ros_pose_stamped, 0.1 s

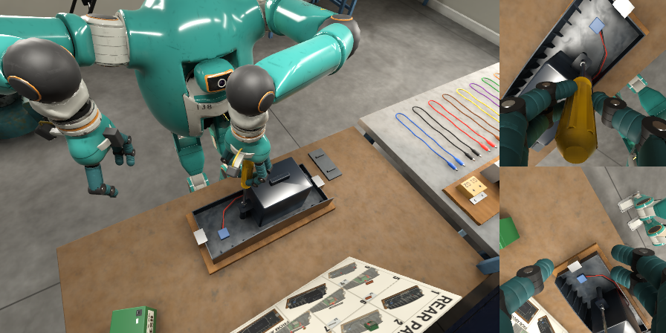R 367 -306 308, 0 0 -100, -86 51 0, 55, tips 0 -37 146, 12 35 147, -12 35 147. L 455 -66 264, 2 1 -100, -78 -62 -2, 13, tips 0 15 144, 12 -13 145, -12 -17 146. Base. Camera 706 -221 742, -47 30 -83, 47 88 6
right_pose: {position: {x: 0.3668, y: -0.3064, z: 0.3083}, orientation: {x: 0.497, y: -0.867, z: 0.002, w: 0.002}}
right_gripper: {position: 0.0549}
right_thumb: {thumb_x: 0.0000, thumb_y: -0.0369, thumb_z: 0.1456}
right_index: {index_x: 0.0115, index_y: 0.0351, index_z: 0.1468}
right_middle: {middle_x: -0.0115, middle_y: 0.0351, middle_z: 0.1468}
left_pose: {position: {x: 0.4554, y: -0.0659, z: 0.2643}, orientation: {x: -0.901, y: 0.434, z: -0.005, w: 0.008}}
left_gripper: {position: 0.0133}
left_thumb: {thumb_x: 0.0000, thumb_y: 0.0153, thumb_z: 0.1445}
left_index: {index_x: 0.0115, index_y: -0.0132, index_z: 0.1454}
left_middle: {middle_x: -0.0115, middle_y: -0.0171, middle_z: 0.1462}
base: {forward: 0.0000, left: 0.0000, turn_left: 0.000}

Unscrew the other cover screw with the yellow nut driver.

right_pose: {position: {x: 0.3668, y: -0.3064, z: 0.3084}, orientation: {x: 0.497, y: -0.867, z: 0.002, w: 0.002}}
right_gripper: {position: 0.0556}
right_thumb: {thumb_x: 0.0000, thumb_y: -0.0368, thumb_z: 0.1457}
right_index: {index_x: 0.0115, index_y: 0.0355, index_z: 0.1468}
right_middle: {middle_x: -0.0115, middle_y: 0.0355, middle_z: 0.1468}
left_pose: {position: {x: 0.4576, y: -0.0659, z: 0.2643}, orientation: {x: -0.979, y: 0.203, z: -0.003, w: 0.009}}
left_gripper: {position: 0.0000}
left_thumb: {thumb_x: 0.0000, thumb_y: -0.0038, thumb_z: 0.1355}
left_index: {index_x: 0.0115, index_y: -0.0022, index_z: 0.1414}
left_middle: {middle_x: -0.0115, middle_y: 0.0028, middle_z: 0.1373}
